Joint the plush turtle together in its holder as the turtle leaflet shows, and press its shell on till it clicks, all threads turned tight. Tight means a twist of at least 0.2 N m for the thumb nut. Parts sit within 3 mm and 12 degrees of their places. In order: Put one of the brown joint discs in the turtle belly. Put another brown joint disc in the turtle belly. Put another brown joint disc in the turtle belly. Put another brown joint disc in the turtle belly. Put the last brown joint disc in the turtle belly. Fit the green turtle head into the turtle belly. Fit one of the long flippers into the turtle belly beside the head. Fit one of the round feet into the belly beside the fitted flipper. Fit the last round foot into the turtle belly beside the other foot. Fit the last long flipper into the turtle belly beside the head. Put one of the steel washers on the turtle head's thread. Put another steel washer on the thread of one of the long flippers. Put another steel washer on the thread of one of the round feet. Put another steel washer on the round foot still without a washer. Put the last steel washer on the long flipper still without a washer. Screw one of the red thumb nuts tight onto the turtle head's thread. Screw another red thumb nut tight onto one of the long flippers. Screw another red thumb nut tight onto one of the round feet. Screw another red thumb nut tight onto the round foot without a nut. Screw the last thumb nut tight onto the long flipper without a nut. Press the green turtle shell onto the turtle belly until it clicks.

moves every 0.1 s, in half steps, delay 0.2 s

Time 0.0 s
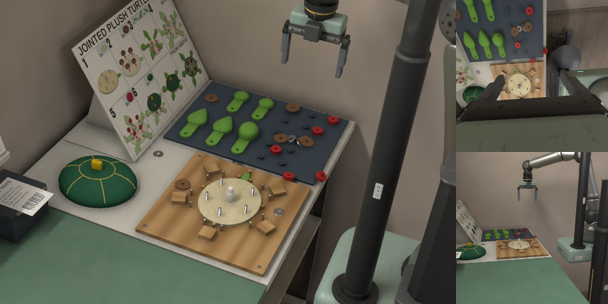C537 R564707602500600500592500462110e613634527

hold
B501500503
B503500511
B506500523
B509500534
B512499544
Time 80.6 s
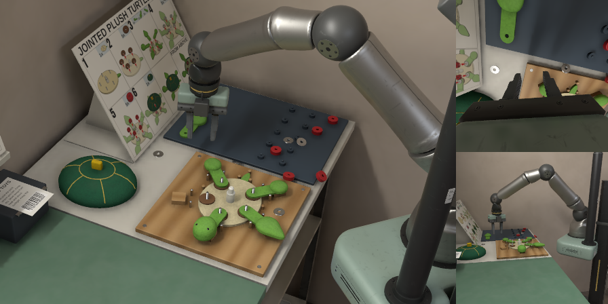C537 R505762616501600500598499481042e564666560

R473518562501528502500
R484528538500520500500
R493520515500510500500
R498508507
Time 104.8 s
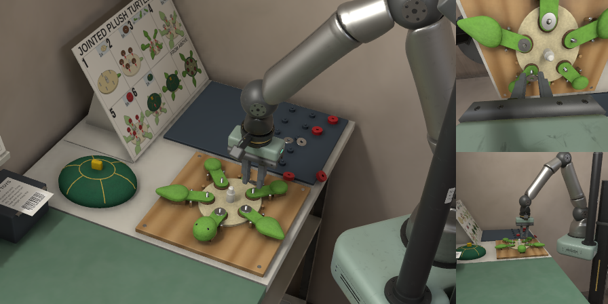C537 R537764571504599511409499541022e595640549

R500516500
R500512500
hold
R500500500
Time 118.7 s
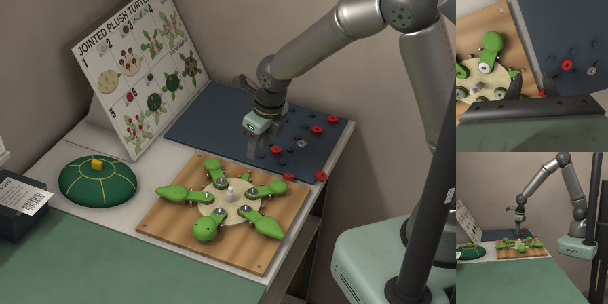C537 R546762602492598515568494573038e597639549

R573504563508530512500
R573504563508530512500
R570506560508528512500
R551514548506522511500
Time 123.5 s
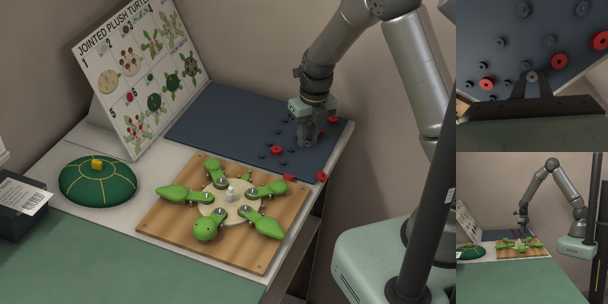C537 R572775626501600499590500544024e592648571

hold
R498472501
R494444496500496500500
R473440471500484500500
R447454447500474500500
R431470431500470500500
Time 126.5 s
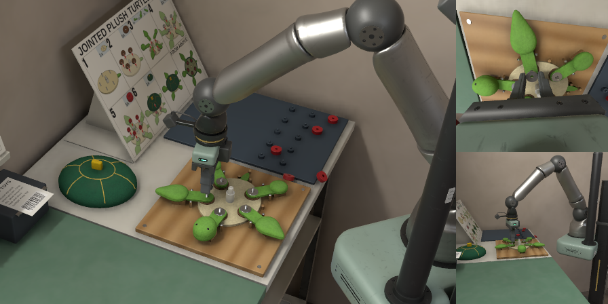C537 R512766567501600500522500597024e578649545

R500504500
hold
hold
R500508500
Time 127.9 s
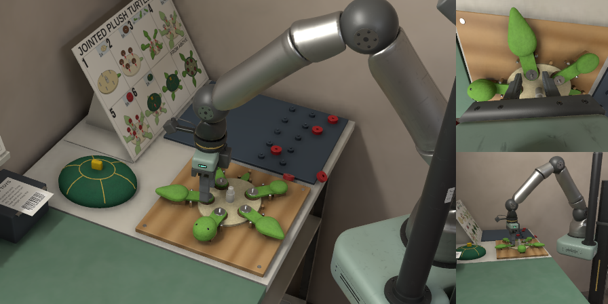C537 R512764567500600500524500597040e579649544

R556470563502542499500
R567494570502542499500
R571506575502542499500
R572506577502540499500
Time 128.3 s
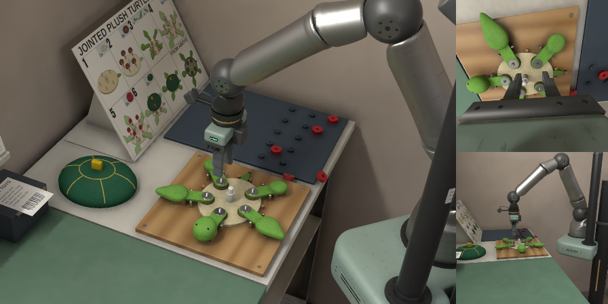C537 R524757579501600501551499586040e588643546

R570506577502540499500
R572506577502542499500
R572506577503542501500
R572506577503540501500
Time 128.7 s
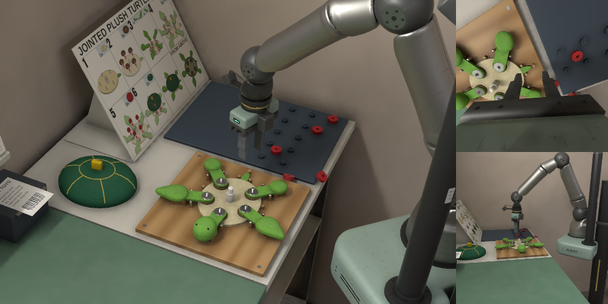C537 R540759596501600502575498566040e592642551

R571506575502540499500e504500518
R571506575502542499500
R569506575504542501500
R572506577504540501500
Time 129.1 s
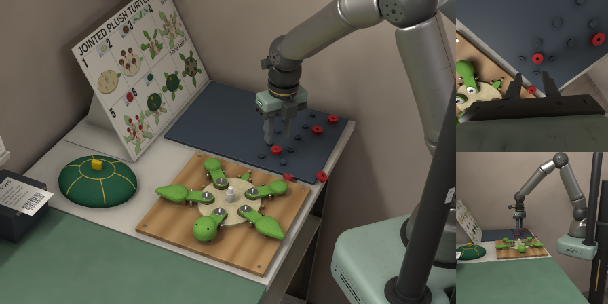C537 R557760615501600503594497535040e594642556

R572506577503540501500
R570504577503542501500
R572504577503542501500
R571506575503540501500
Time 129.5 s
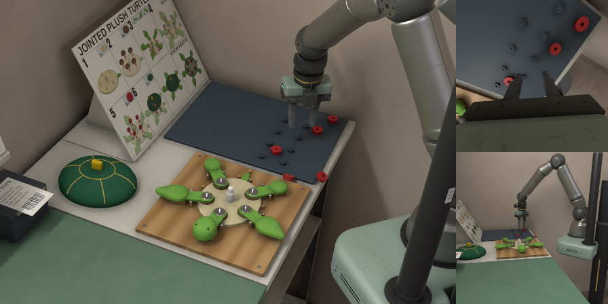C537 R573761632502600505600498504040e595643563

R572506577503540501500
R566508572503540501500
R552516556503532501500
R534524535503522501500
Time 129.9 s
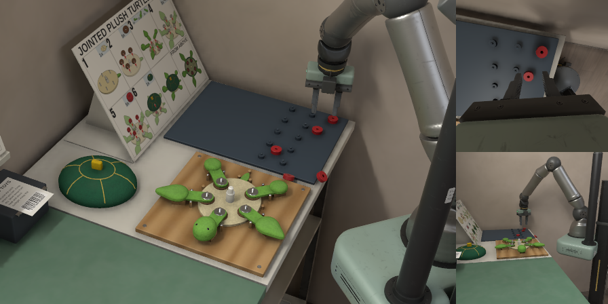C537 R587763647502600505597499477040e595647574

R514518516502512499500
hold
hold
hold
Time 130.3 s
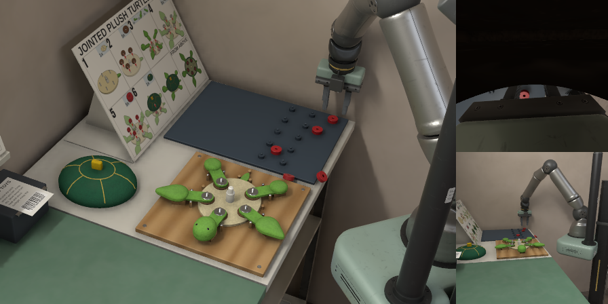C537 R591766651503600506594499467040e594650578

R501520502e490510508
R501538504e485518518
R501540504e490518519
R501530502e493512515
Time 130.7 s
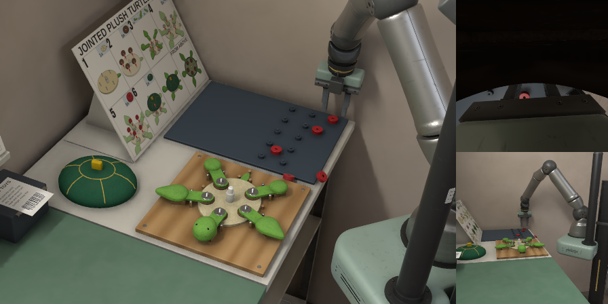C537 R591770652503600506594499467040e592652580

R500518500e496506508
Re499502503
hold
R500498500501500502460
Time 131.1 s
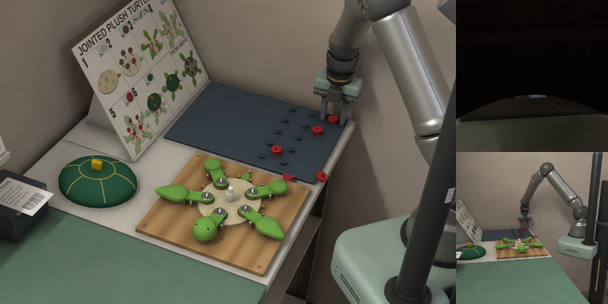C537 R591775652503600506594499467040e591654582

hold
hold
hold
hold
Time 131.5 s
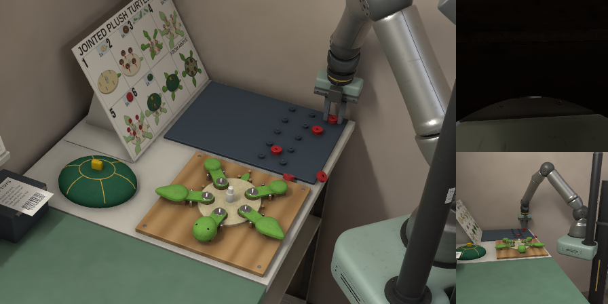C537 R591774652502600507594500467026e591654582

hold
R498476494
R493454487499494498500
R483458476499466496500
R475474471496438495500
R470484468496428495500
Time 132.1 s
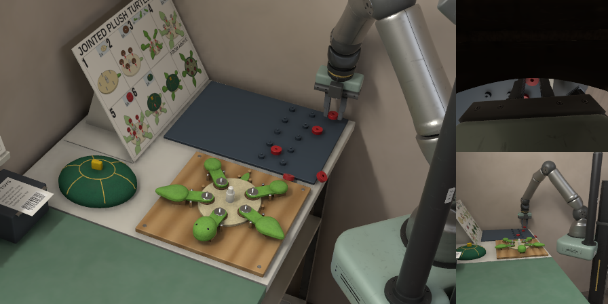C537 R590768650502600507596500472026e593650577

R467492467496426495500
R467496467494424496500
R470496468494426496500
R469496466495426498500
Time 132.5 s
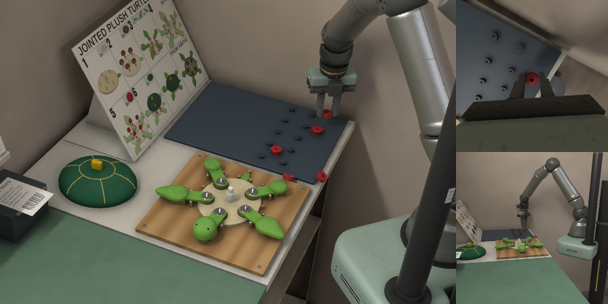C537 R582765642503600505594495534026e597646574

R466494463495426498500e507490485
R466494463495426498500
R466496463497426497500
R468496463495426498500
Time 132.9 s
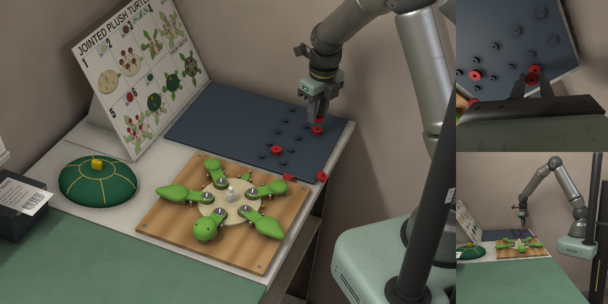C537 R576764635503600503566495575026e600644571

R465496461495424498500
R466496463495424498500
R468494463496426499500
R466494463496426499500
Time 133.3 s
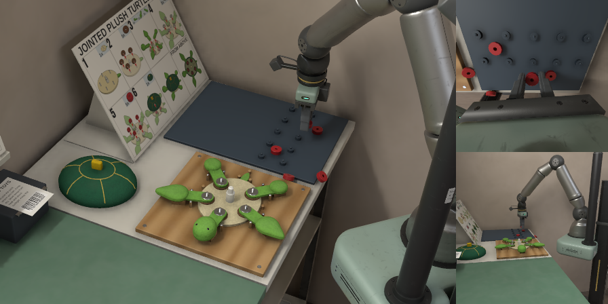C537 R569763627504600502513497599026e602643569

R466496463495426498500
R466496465495426498500
R468496463494426500500
R467494461494426500500
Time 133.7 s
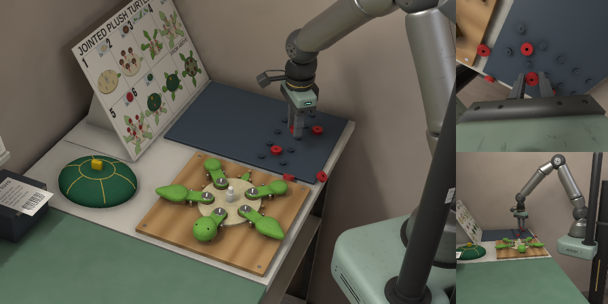C537 R561762619504600501457501590026e603642568

R466496463494424500500
R466496463494424502500e496500495
R466496463494426502500
R466494463496426501500
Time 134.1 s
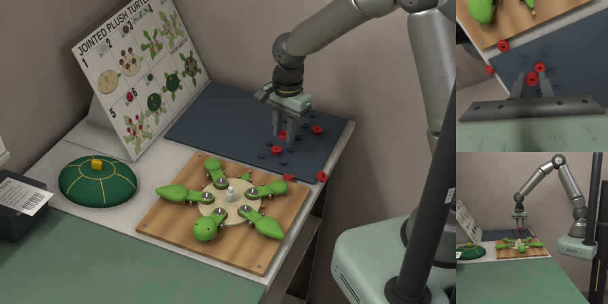C537 R553761609504600499411505546026e603642568

R466494465494426502500
R468496463494426502500
R468496463494426502500
R466496463494424502500
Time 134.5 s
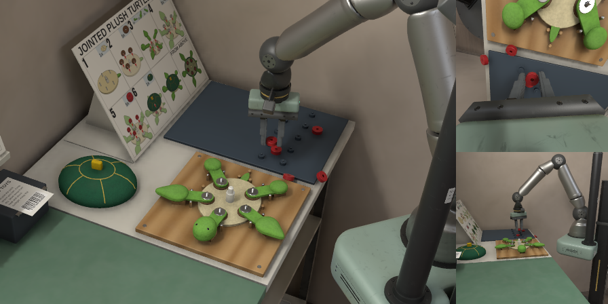C537 R546760602504600498400504497026e602642568

R466496463494426502500
R466496465494434502500
R472496470494444502500
R484498480496468501500
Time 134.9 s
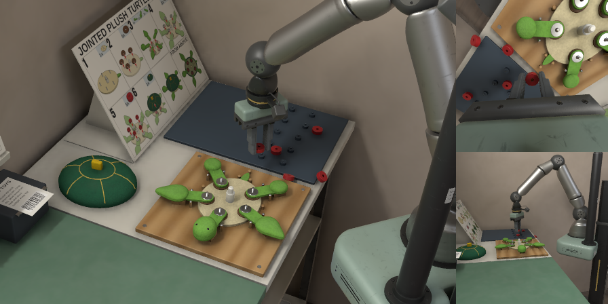C537 R539759594505600496418502443026e601643570

hold
R500500500500498500500
hold
hold
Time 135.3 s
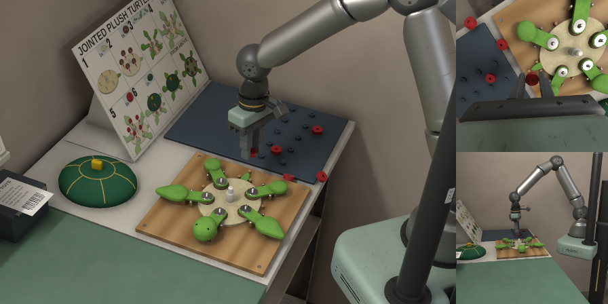C537 R536758591505600495431500428026e600644571

R498500501 B500501500
B495506500
B484516500
B474527500
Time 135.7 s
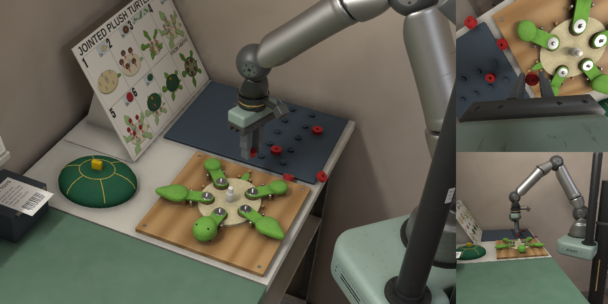C537 R535758591505600495431500428026e599644570

B466535501
B461539501
B461540500
B465537500
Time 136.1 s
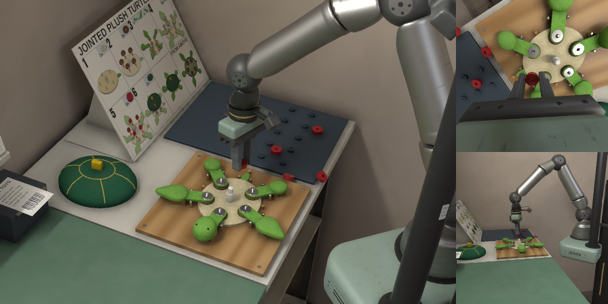C537 R529758574505600495431500428026e592644551

B471531500
B479521500
B490510500
hold
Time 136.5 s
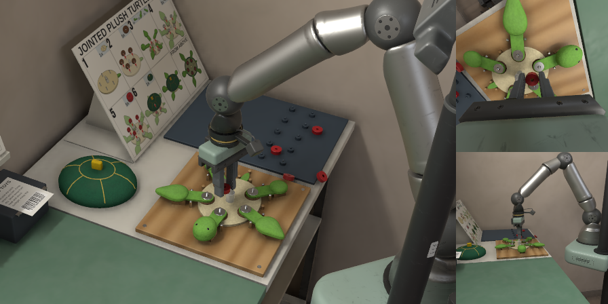C537 R520758555505600496431501428026e584644534

hold
hold
hold
hold
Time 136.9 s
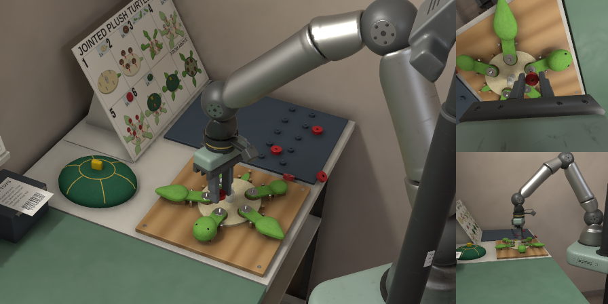C537 R519758553505600495431500428026e583644533

R503516501
R503534501
R501536502
R501530502
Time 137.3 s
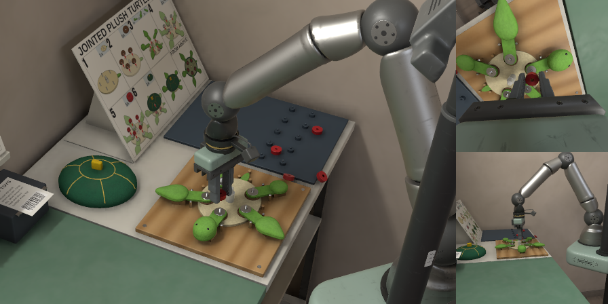C537 R520762553505600495431500428026e582645535

R501522502
R500516500
hold
hold
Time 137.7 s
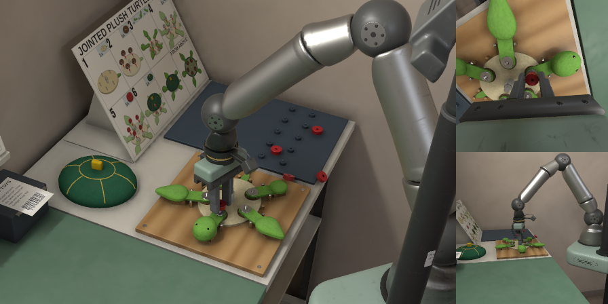C537 R520767554505600495431500428026e580647537

hold
hold
R500500500500500500510
hold
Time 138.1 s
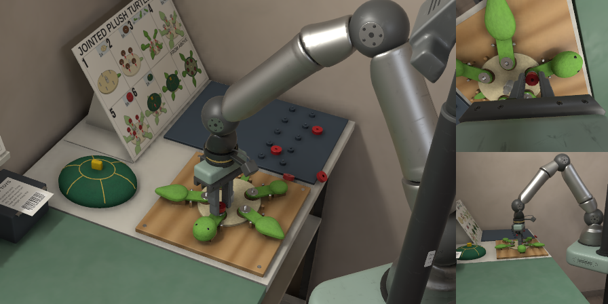C537 R519767554505600495431500428029e580647537

hold
hold
R500500500503500501500
R498502501506502506500
R499504503508502510500
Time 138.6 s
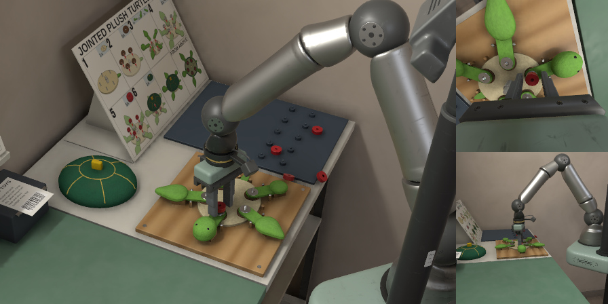C537 R519768554504600496431500428036e580647537

R499502503506500506500
hold
hold
R500500500500500500464
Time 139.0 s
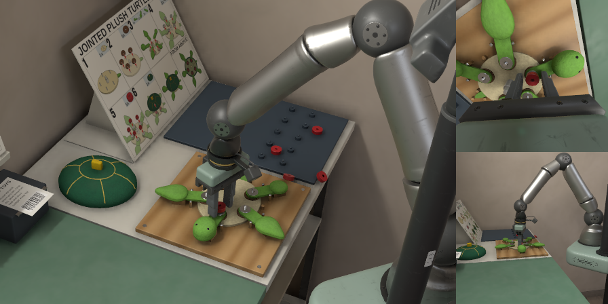C537 R519768554500600500431500428036e581646535

hold
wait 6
R503500501
hold
hold
